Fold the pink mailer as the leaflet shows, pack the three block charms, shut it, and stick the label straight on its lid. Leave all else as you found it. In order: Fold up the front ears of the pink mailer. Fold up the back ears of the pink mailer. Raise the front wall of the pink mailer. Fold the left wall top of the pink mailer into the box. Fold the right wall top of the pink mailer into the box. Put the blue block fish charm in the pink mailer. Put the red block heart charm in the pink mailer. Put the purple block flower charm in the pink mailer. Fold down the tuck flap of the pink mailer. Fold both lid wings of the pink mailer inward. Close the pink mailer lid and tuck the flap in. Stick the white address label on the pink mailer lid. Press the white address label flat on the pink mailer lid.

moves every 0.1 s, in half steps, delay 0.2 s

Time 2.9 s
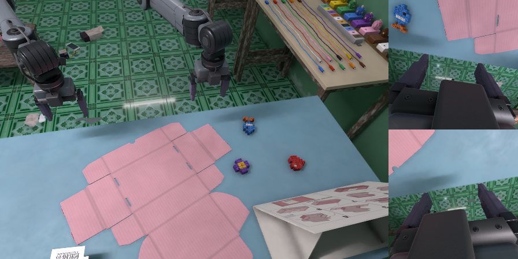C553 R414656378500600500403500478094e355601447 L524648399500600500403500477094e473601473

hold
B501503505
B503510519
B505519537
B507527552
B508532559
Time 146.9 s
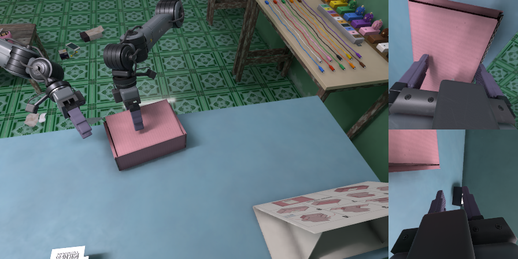C553 R436649356559543431530410469036e324591414 L465664382513594470460533585093e488624483

R508562554499478529500
R511568555499480527500 L503502501
R513564545499484521500
R515552526500488513500
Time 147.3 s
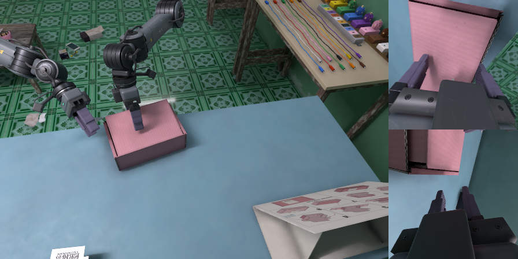C553 R438661367559553439551417476036e325593414 L465664382513594469460533585093e489624483

R510544511
R503536501501498502500e517510499
R501522502
R497520504 L501500502
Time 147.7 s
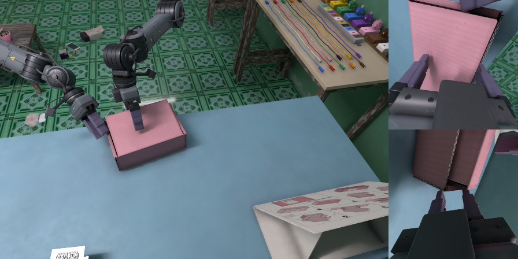C553 R440670370559556442556420480037e329596414 L465664382513594469460533585093e489624483

L501496502
L501488502
L501476502
L503464501
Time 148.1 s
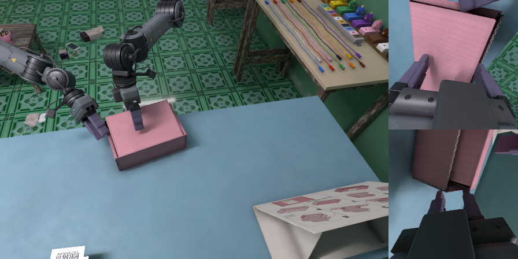C553 R440670370560555442555419481037e329596414 L465664382514594469460534585093e489624483

L503454501
L500452500
L500466500
hold
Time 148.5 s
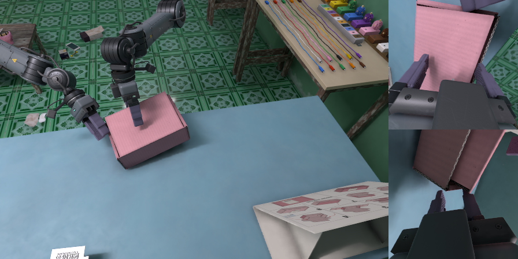C553 R440671370560555442555419480036e330597414 L465657382515594469461534586094e490624482

hold
L497496499
hold
hold
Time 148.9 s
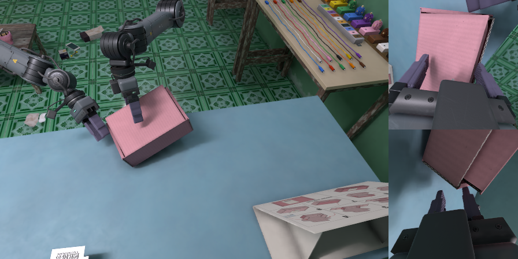C553 R440672370559557442557420480036e330597414 L465655382514594469460534585093e489623481

hold
R500498500
hold
hold
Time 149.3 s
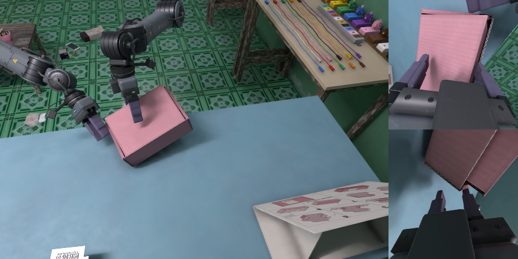C553 R439673370559557443557421480036e330597414 L465655382514594469460534585093e489624482

hold
hold
hold
hold
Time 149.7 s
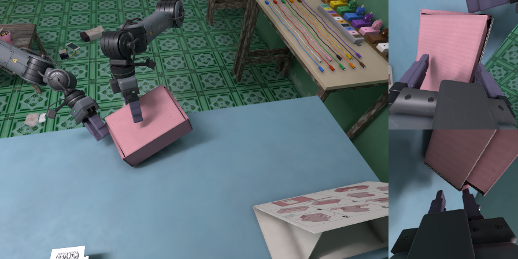C553 R439673370559557443557421480036e330597414 L465655382513594469460534585093e488624482

L500500500
hold
hold
hold
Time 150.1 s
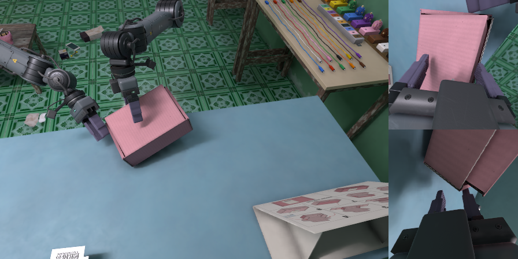C553 R439672370559557443557421480036e330597414 L465655382513594469460534585093e488624482

hold
hold
L504504503499500503500
L510508506497500504500
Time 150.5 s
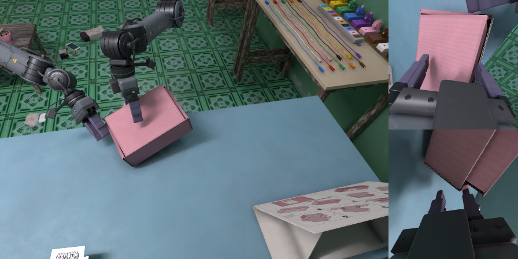C553 R439672370559557443557421480036e330597414 L465655382513594469460534585093e488624482

L513510509494500507500
R500498500 L516512510494500510500
R500486500 L518514509494500512500
R500474500 L518516509494500512500
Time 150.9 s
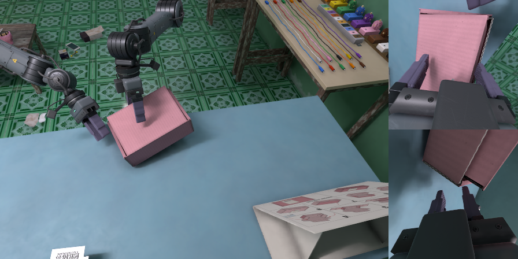C553 R439672370559557443557421480036e330596414 L468657384508594466458534584093e487626487

R499472498 L515516508492500511500
R500476500 L514516507494500510500
L512514506494500507500
R500496500 L509508505495500504500
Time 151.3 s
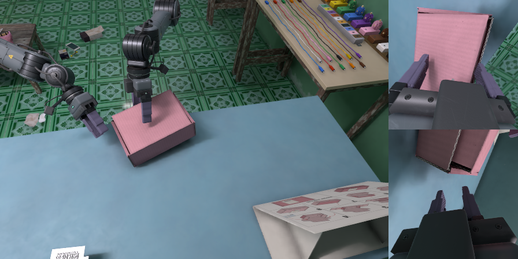C553 R439667370559557443557421480036e328594413 L471661385499592461455534583093e483629495

L507498506
L506488504
L504488500
hold
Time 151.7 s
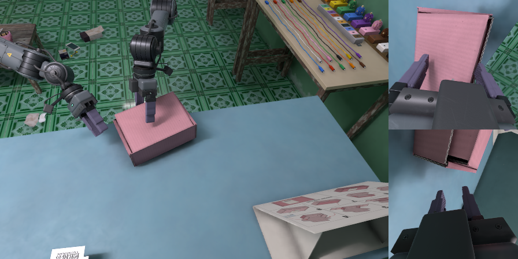C553 R439666370559557443557421480036e328594413 L472661387497591459454535582093e481630497

L500498500
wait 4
L502498499
hold
hold
hold
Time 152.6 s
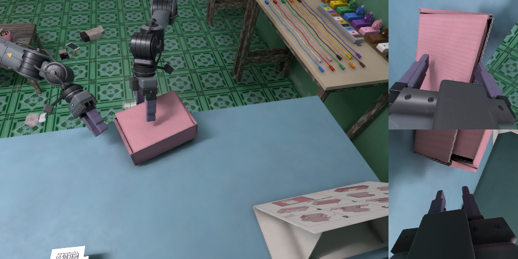C553 R439666370559557443557421480036e328594413 L473660386497591459455535582093e481630497

R503482496503490496496 L499500494
R506460493508478494500 L496502486498500501500
R514446493510474493500 L492502475497502504500
R529444500509474491496 L493502470497504504500
R549456510511474490500 L496504473496504502500
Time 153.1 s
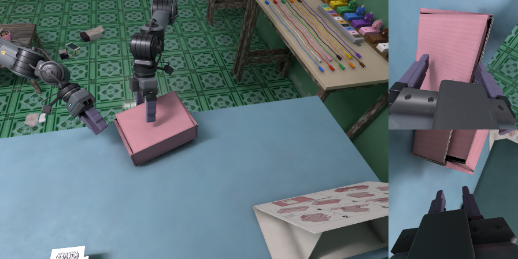C553 R440660369566557451557420483032e324588411 L472660385496591459454535582093e480629495

R562474519512472492496 L498506477
R563488521509472491500e537498476 L499508483498502501500
R556498520509474491496 L498508490
R544504519508480494500
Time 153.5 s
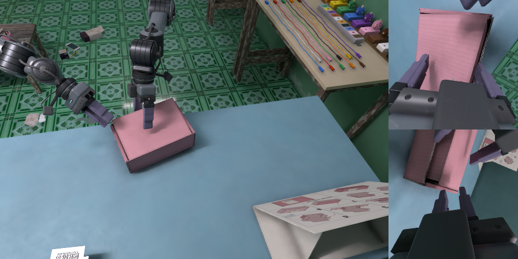C553 R452652373578556471555417488025e329586407 L471662379494590457456536582093e479628491

R536504514506484495496 L500500500
R520502508
R505500502502498499496
hold
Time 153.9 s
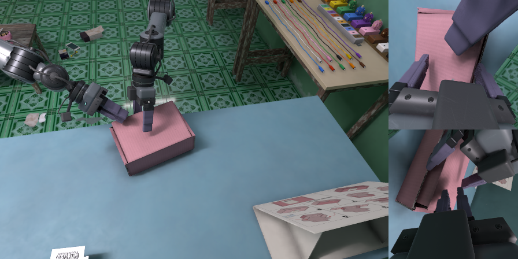C553 R460653376583553484552415491017e334587404 L471662378493590457456536582093e478628491

R499500498500500500497
hold
R500500500500500500497
hold
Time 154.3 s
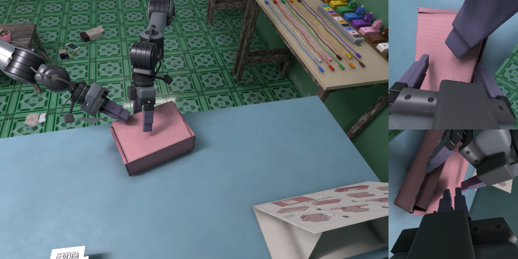C553 R461653376584553486552415491010e335587404 L471662378493590457456536582093e478628491

R500500500500500500497
R502508499
R504530498
R504542500
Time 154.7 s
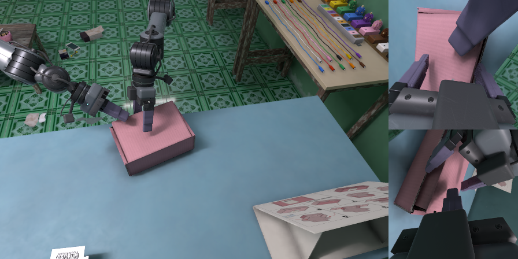C553 R461653376584553486552415491000e335587404 L471662378493590457456536582093e479628491

R503540501
R501534502 L500500500
R498532501498500501500 L500502500
R498530501
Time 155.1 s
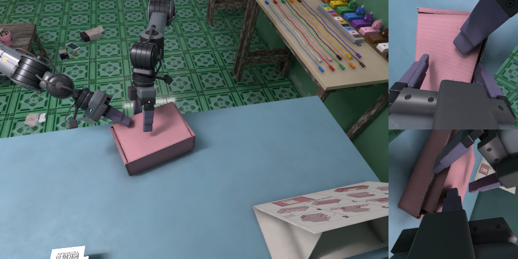C553 R462661376584553486552415491000e338591405 L471663378493590457456536582093e479628491

R498528501
R496520502
R496512502
L498496501
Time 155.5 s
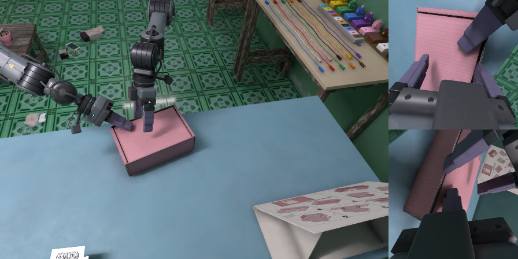C553 R462666376584552485551415492000e340593406 L471663378493590457456536582093e478628491

L500492504
L503488507
L506484508
L508484507
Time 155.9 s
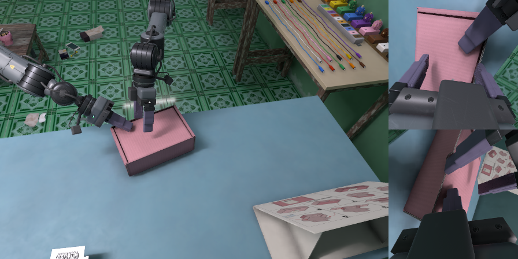C553 R462666376584552486551414492000e340594406 L471663378493590456456537582093e479628492

R494514496
hold
hold
R491522495
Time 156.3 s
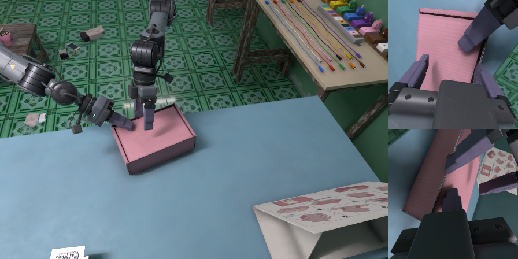C553 R463665377585551486550414492000e340594406 L472662379494589456456538582093e479628492

R491526495
L504486505
L507482506
L509480505
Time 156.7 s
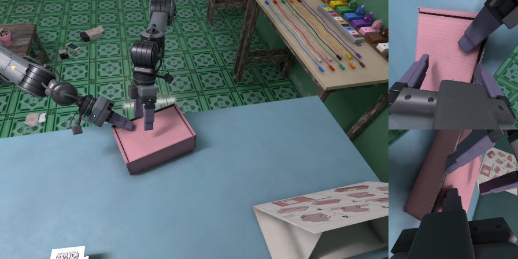C553 R463666377585550486550414492000e340594407 L472662379494589455456538582093e479628493

L510480506
hold
R488526497
hold
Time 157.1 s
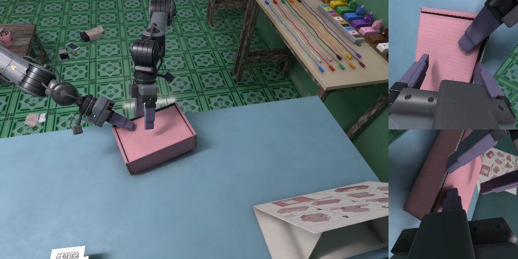C553 R463665377586550486549413492000e340594407 L473661379494589455456538581094e479628493

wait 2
L505482506496500495500
L505480506487500491500
L506480508484502490500
L506478508481502489500
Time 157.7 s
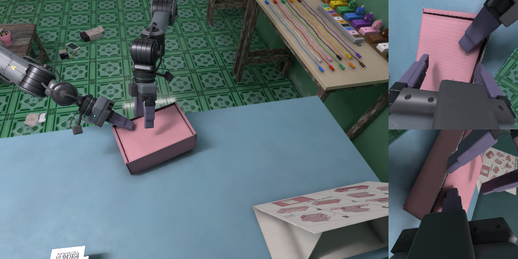C553 R463665377586550486549413492000e340594407 L472660379497586449457545578094e484629496

L504478509478500486500e565500525
L502478510478500486500e570494517
L499480512481502487500
L495494509481502489500
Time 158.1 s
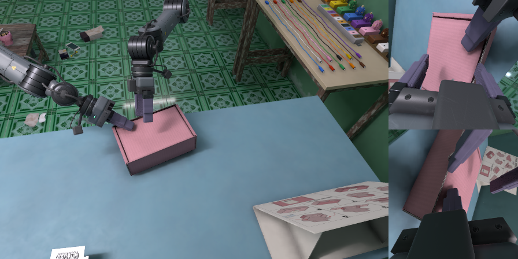C553 R463666377585550486550414492000e340594407 L473657380504577436461560570093e494630501

L496498506488500493500
hold
hold
hold
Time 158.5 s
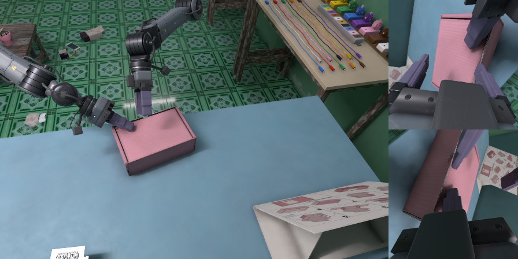C553 R463666377585550486550414492000e340594407 L472655382508569428466570563093e506627502

hold
L498502501
L496502502
L497502504
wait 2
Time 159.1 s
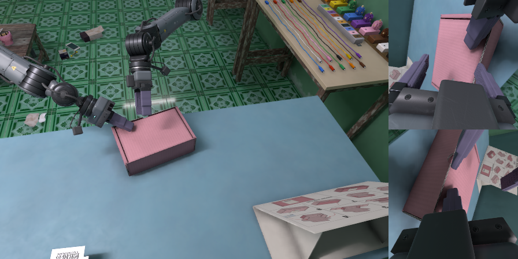C553 R463666377585550486550414492000e340594407 L472655382508569428466570563093e506627502

hold
L516474501504496500500
L540450501508490498460
R490514498 L569456492511488499460
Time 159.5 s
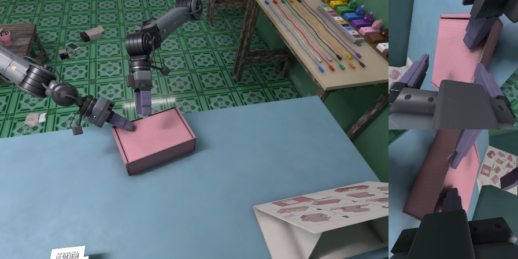C553 R463666377585550486550414492000e340594407 L474653382509570429465569563093e507627502

R490510498 L589478482513486498460
R490506498 L589498478513488498500
R490502498 L575504476511490499500
R490496498 L542504487
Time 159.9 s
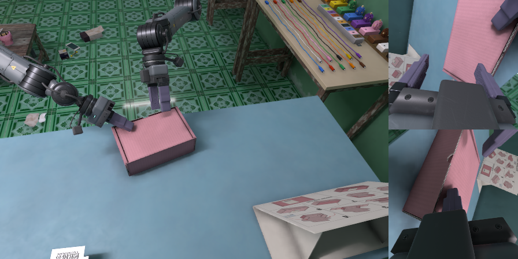C553 R463666376585551486550414492000e340594406 L489647380516575435460565565093e505627500

R493488499 L512502497502498499460
R492470497500506500500 L501502502500498500460
R486456489499514498500e473480499 L500500500500498500471
R477456480498522496500
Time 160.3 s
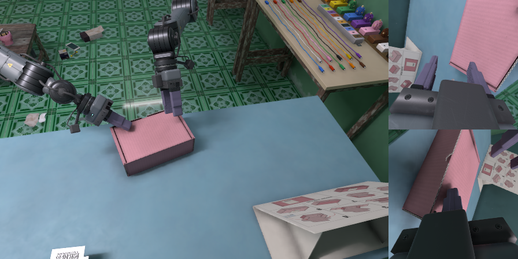C553 R461663376584553484552415491000e337592406 L497648377518577439458562566046e502627497

R471460472497528495530
R467468467497532493500
R464474462497534493500
R464480457497534493500
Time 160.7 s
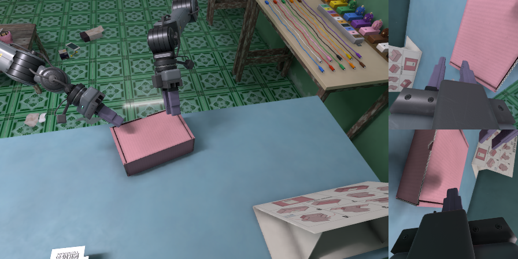C553 R455654370580549466546413482000e330590408 L497648377518577439457562566031e503627497

R463484455496534495500
R462486456496534495500
R462488458497534493500
R467490463497534493500
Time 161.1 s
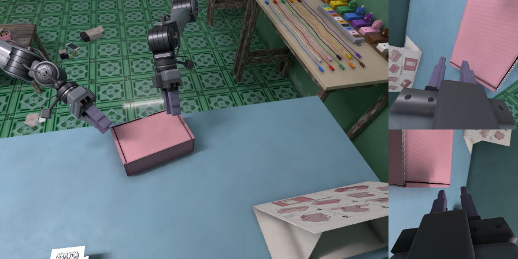C553 R447650360571545445536410474030e327591412 L497648377518577439457562566031e503627497

R474490468496530495500
R485494483498518496500
R495498494
hold
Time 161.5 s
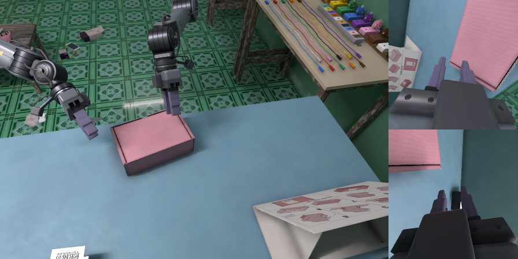C553 R441648354560541431527409469030e327594414 L497648377518577439457562566031e503627497

hold
hold
hold
R501500502 L502500499
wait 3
B502496505
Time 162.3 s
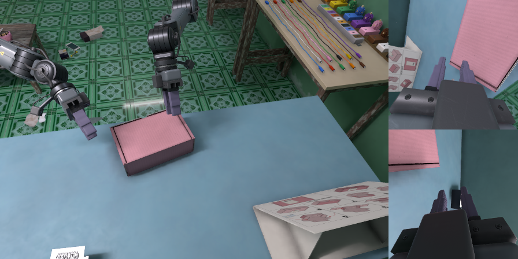C553 R441648354560541431526409469030e327594414 L497648377518577439457562566031e503627497

B508486518
L498498496 B517473534
B524462546
B527458551
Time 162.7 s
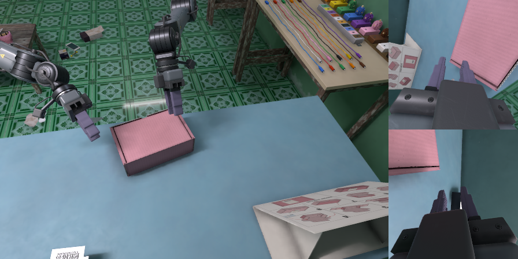C553 R445648351563541434528409470030e328594403 L500648377521577440454562564031e499627496

B525461549
R502502504500500500500 L504502503 B519469539
B510483522
hold
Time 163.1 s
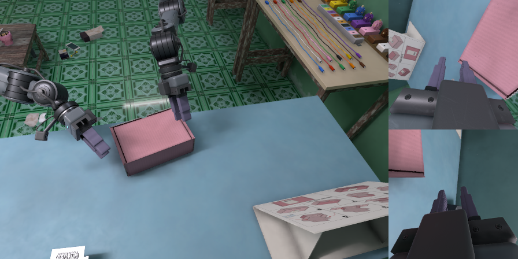C553 R455647337572540444532408475030e332594375 L506648371529577444445562556031e488627491

hold
hold
hold
hold
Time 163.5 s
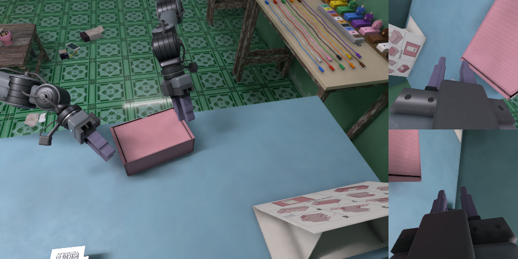C553 R457648338573540445532409475030e333594373 L507648372530577444445562556031e488627490

hold
hold
R485502469496512495500
R468504438492524493500
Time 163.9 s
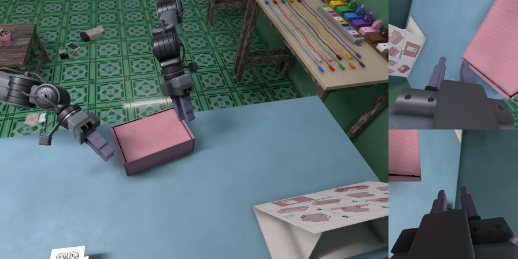C553 R457648338573540444532409475030e333594373 L507648372530577444445562556031e488627490

R461508423491528491500
R460508420490528489500
R459508418490528489500
R459506418491530491500
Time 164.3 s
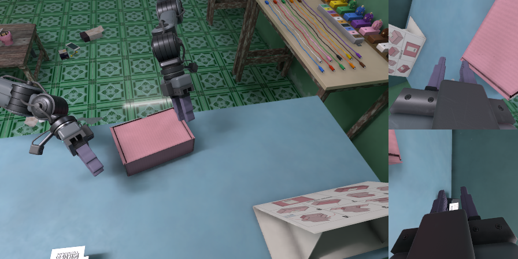C553 R449649322563532429521405476030e334598375 L507648372530577444445562556031e488627490

R458506420491530491500e528516502
R461508423491528491500
R468504433489528492500
R474504450491528491500
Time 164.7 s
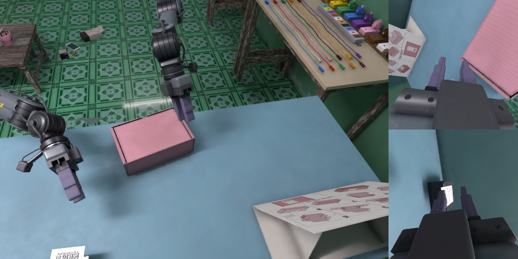C553 R440651304548522415509403479030e340602376 L507648372530577444445562556031e488627490

R485504474495518494500
hold
hold
hold
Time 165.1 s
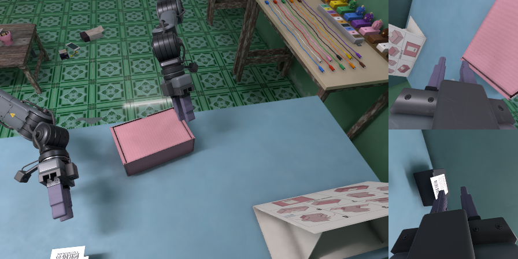C553 R437651297537517409502401483030e346605378 L507648372530577444445562556031e488627490

R501522497
R500548491
R500562482501498502500
R501566471
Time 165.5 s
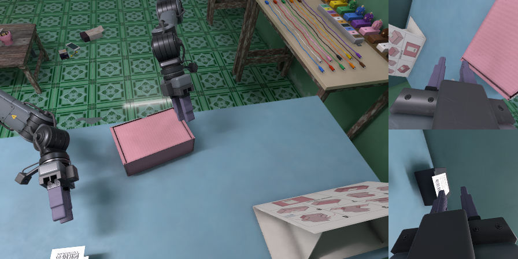C553 R436655296537517409502401483030e346606378 L507648372530577444445562556031e488627490

R504548456
R506526448
R505510451
R504506463
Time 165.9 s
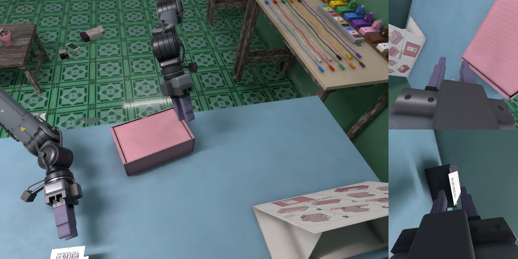C553 R437667287538517409503401483030e359610381 L507648372530577444445562556031e488627490

R501502479
hold
hold
R500500500500500500470
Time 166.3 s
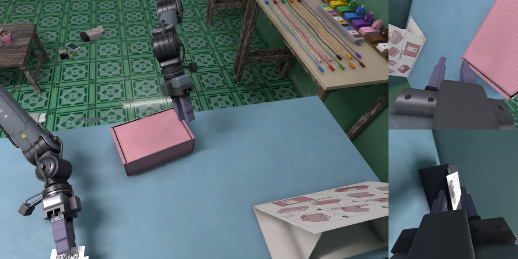C553 R438668282538517409503402483030e364610380 L507648372530577444445562556031e488627490

R500500500
hold
hold
hold
hold
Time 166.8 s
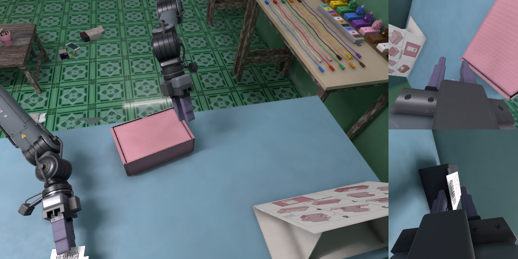C553 R438668282538517409502402483020e364610380 L507648372530577444445562556031e488627490

hold
hold
hold
hold
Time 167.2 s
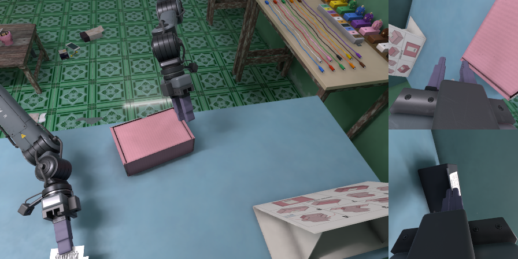C553 R438667282538516409502401483000e364610380 L507648372530577444445562556031e488627490

R499494503 L477500509500512500500
R500484504 L453500518500522500500
R498470510 L444502522503526501500
R500454518e454480482 L453500518503526501500
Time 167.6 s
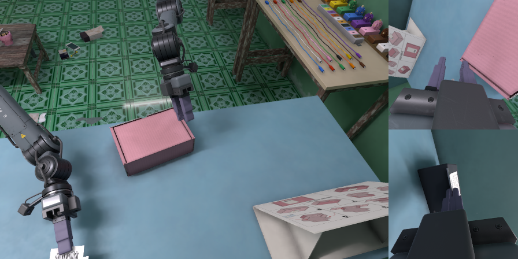C553 R438667282538517409502401483000e363610380 L506648372528577443447562558031e486628491

R501436530e441474479 L474500510500516500500
R504428547
R516442570500496500500
R529462588500490500500
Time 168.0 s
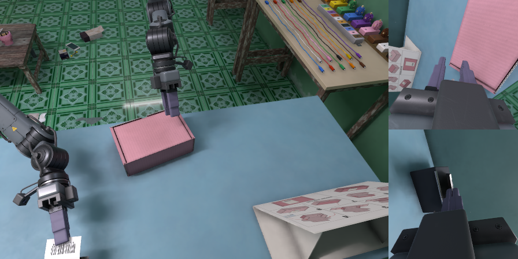C553 R438655287537517409503402483000e349605376 L496648376518578440457561566031e477631496

R535482596499488498500 L500500500
R536494598499488498500
R538500599500488500500
R540498598500490500500e511516515
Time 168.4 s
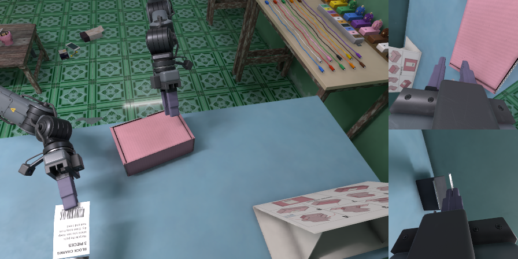C553 R443647307544517412504402482000e344605378 L496648376518578440457561566031e477631495

R537500597498490501500e516518515
R537500597497488499500e518522518
R538500599499488498500e519524522
R538498599500488500500e522524523
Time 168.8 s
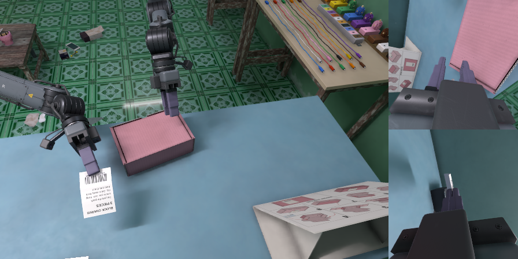C553 R452647329551517416506402483000e347610381 L496648376518578440457561566031e477630495

R537500597500488500500e524526526
R537498597500488500500e527526529
R538498599500490500500e528530535
R537500597499490498500e522538551
